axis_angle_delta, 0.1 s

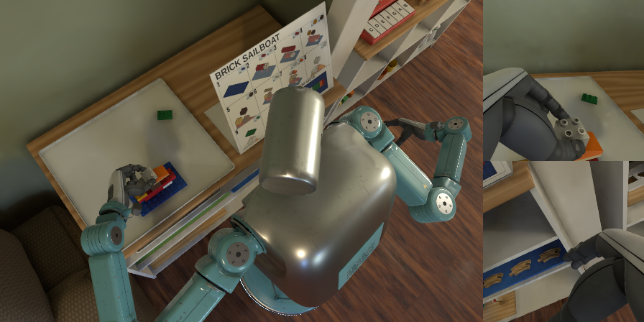R 78 -421 738, 26 79 -55, 76 -52 -40, 96, tips 15 -12 123, 21 106 124, 4 106 125. L 453 265 918, -5 -76 -65, -100 7 -1, 15, tips 15 -26 124, 15 -67 125, 7 -45 63. Base. Camera 99 328 1823, 22 -29 -93, -69 -72 6

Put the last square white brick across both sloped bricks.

right thumb: 0.0 0.0 0.0
left position: 0.0 0.0 -0.2; rotation: -0.82 -0.57 0.00 0.9; gripper: 0.1; thumb: 0.1 -1.8 -0.5; index: 0.3 1.8 -0.5; middle: 0.0 0.0 0.0
base: 0.0 0.0 0.0
